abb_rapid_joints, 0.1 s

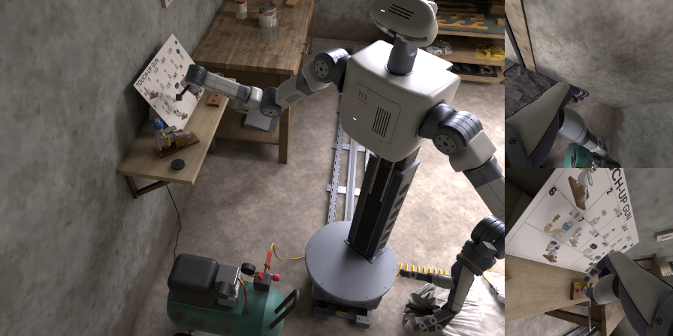R joints 11 38 42 83 -20 -95 20, 291 -767 158, -41 -8 -91, 13 -99 3, 0, tips 15 36 124, 16 57 126, 7 45 62, -10 43 56, -22 42 51. L joints -4 55 33 125 -118 82 -73, 493 411 352, 61 -64 -47, -45 -76 46, 96, tips 15 12 123, 21 -106 124, 4 -106 125, -13 -107 122, -28 -104 102. Torso joints 813. Base. Camera 984 483 1215, -42 -53 -74, -76 65 -3
T_ROB_R: MoveAbsJ [10.5,38.3,42.3,82.8,-20.0,-95.0,20.4], vmax, fine, tool0;
T_ROB_R: g_MoveTo 0.1;
T_ROB_R: Set_thumb [14.8,36.2,124.3];
T_ROB_R: Set_index [16.3,57.4,125.6];
T_ROB_R: Set_middle [6.6,45.2,62.4];
T_ROB_R: Set_ring [-10.3,42.7,55.7];
T_ROB_R: Set_little [-22.1,42.4,51.1];
T_ROB_L: MoveAbsJ [-3.8,55.3,32.7,125.5,-118.2,81.7,-73.3], vmax, fine, tool0;
T_ROB_L: g_MoveTo 96.0;
T_ROB_L: Set_thumb [15.1,12.0,123.1];
T_ROB_L: Set_index [21.1,-105.7,124.2];
T_ROB_L: Set_middle [4.0,-106.2,125.3];
T_ROB_L: Set_ring [-12.5,-106.9,121.5];
T_ROB_L: Set_little [-28.1,-104.4,102.2];
Set_torso [813.4];
Set_base [0.0,0.0,0.0];

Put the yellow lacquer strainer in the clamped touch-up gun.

T_ROB_R: MoveAbsJ [13.3,38.2,36.6,87.3,-17.3,-96.9,16.4], vmax, fine, tool0;
T_ROB_R: g_MoveTo 0.0;
T_ROB_R: Set_thumb [16.2,46.6,120.8];
T_ROB_R: Set_index [17.8,47.0,122.1];
T_ROB_R: Set_middle [6.6,45.1,62.2];
T_ROB_R: Set_ring [-10.7,42.2,56.3];
T_ROB_R: Set_little [-21.7,42.3,51.1];
T_ROB_L: MoveAbsJ [-3.7,55.5,32.8,125.5,-118.0,81.8,-73.2], vmax, fine, tool0;
Set_torso [811.8];
Set_base [0.0,0.1,0.0];
